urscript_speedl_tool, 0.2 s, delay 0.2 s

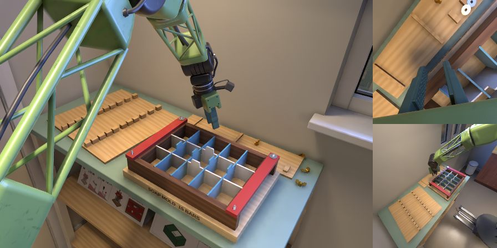R 106 539 817, 28 96 1, 33 -9 -94, 31. Base. Camera 632, 1 55 84, 100 -3 0

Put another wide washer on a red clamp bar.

speedl(in_tool([0.165, 0.102, 0.117, -0.44, 0.19, 0.91]), a=5)
rq_move(178)
set_base([0.000, 0.000, 0.00])
